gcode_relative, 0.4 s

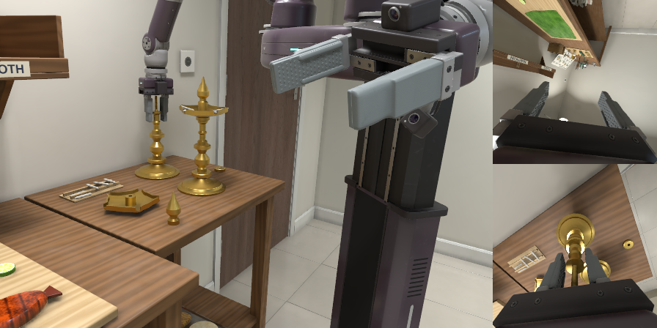R 332 -546 185, 1 0 -100, -95 -32 -1, 39. L 293 428 376, 94 13 -31, -18 98 -13, 94. Base. Camera 447 713 403, -31 -91 -28, -95 30 5

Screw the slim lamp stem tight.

T1 G91 G1 X0.0 Y0.2 Z0.2 A0.0 B0.0 C-2.3 S0.0
